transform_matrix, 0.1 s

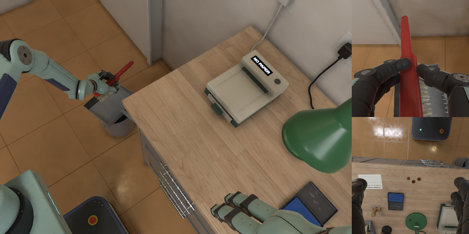R 497 -244 1284, 0 0 -100, 0 100 0, 152, tips 0 -92 177, 15 90 178, -15 90 178. L 621 630 518, 65 29 -70, 22 -96 -19, 18, tips 0 22 176, 15 -9 175, -15 -28 178. Camera 378 -131 1737, 29 30 -91, 80 -59 6
right matrix: -1.000 0.000 0.000 0.497 0.000 1.000 0.000 -0.244 0.000 0.000 -1.000 1.284; gripper: 0.152; thumb: 0.000 -0.092 0.177; index: 0.015 0.090 0.178; middle: -0.015 0.090 0.178
left matrix: 0.727 0.215 0.652 0.621 0.024 -0.957 0.289 0.630 0.686 -0.195 -0.701 0.518; gripper: 0.018; thumb: 0.000 0.022 0.176; index: 0.015 -0.009 0.175; middle: -0.015 -0.028 0.178

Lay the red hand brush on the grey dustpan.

right matrix: -1.000 0.000 0.000 0.497 0.000 1.000 0.000 -0.245 0.000 0.000 -1.000 1.284
left matrix: 0.725 0.293 0.623 0.610 0.081 -0.935 0.345 0.643 0.684 -0.200 -0.702 0.471; gripper: 0.003; thumb: 0.000 0.001 0.166; index: 0.015 -0.010 0.176; middle: -0.015 0.002 0.165
